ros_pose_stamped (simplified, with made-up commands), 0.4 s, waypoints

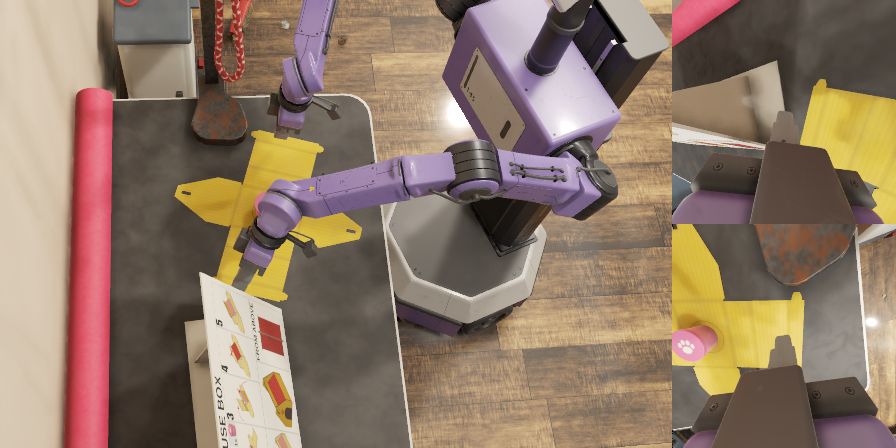R 513 -168 66, 16 -2 -99, -46 -89 -5, 0. L 724 116 84, 50 23 -84, -52 -69 -50, 0. Base. Camera 947 646 1654, -26 -33 -91, -90 42 10
right_pose: {position: {x: 0.5129, y: -0.1680, z: 0.0657}, orientation: {x: -0.968, y: 0.238, z: -0.079, w: 0.007}}
right_gripper: {position: 0.0000}
left_pose: {position: {x: 0.7245, y: 0.1164, z: 0.0835}, orientation: {x: -0.898, y: 0.335, z: -0.200, w: 0.203}}
left_gripper: {position: 0.0000}
base: {forward: 0.0000, left: 0.0000, turn_left: 0.000}

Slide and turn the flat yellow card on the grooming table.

right_pose: {position: {x: 0.4891, y: -0.2031, z: 0.0243}, orientation: {x: -0.948, y: 0.317, z: -0.018, w: -0.001}}
right_gripper: {position: 0.0005}
left_pose: {position: {x: 0.7239, y: 0.1181, z: 0.0277}, orientation: {x: -0.898, y: 0.335, z: -0.200, w: 0.203}}
